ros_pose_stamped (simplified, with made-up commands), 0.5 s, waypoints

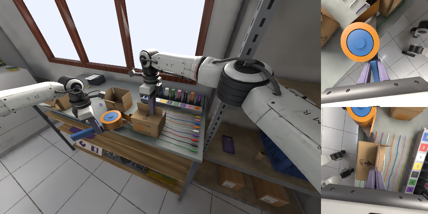R 586 -21 121, 0 0 -100, 88 -47 0, 2. L 561 267 44, 3 -3 -100, -90 -43 -1, 22. Base. Head -7 38. Camera 156 -10 480, 78 -9 -61, -12 -99 0
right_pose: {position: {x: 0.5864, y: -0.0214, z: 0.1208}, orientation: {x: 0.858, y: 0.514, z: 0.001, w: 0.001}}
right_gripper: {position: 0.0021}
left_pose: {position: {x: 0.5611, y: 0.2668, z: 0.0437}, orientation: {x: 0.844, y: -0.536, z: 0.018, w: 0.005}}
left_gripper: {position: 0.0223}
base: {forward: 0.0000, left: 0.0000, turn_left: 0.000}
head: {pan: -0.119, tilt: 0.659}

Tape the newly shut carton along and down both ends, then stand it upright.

right_pose: {position: {x: 0.5857, y: -0.0199, z: 0.1158}, orientation: {x: 0.857, y: 0.515, z: 0.000, w: -0.001}}
right_gripper: {position: 0.0000}
left_pose: {position: {x: 0.5120, y: 0.2905, z: 0.0445}, orientation: {x: 0.858, y: -0.514, z: 0.023, w: 0.012}}
left_gripper: {position: 0.0000}
base: {forward: 0.0000, left: -0.0001, turn_left: 0.000}
